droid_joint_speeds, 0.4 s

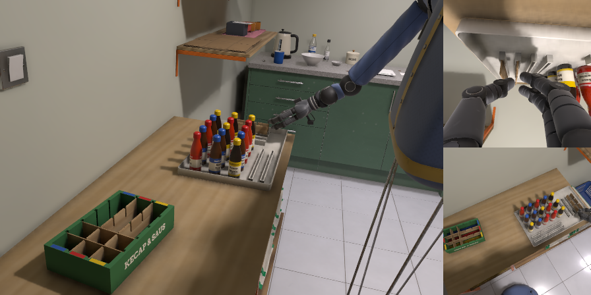R joints 73 96 -131 98 22 2 -8, 552 -798 90, 81 6 -58, -7 100 0, 8, tips 0 -16 176, 15 14 178, -15 14 178. Torso joints 922. Base. Camera 289 879 663, 26 -88 -39, -95 -31 7

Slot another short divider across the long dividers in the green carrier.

[-0.06, -0.19, -0.07, -0.13, 0.14, -0.07, 0.12, 0.95, 0.000, 0.000, 0.000, 0.000, 0.000, 0.000, 0.000, 0.000, 0.000, 0.000, 0.000, 0.000, 0.000]
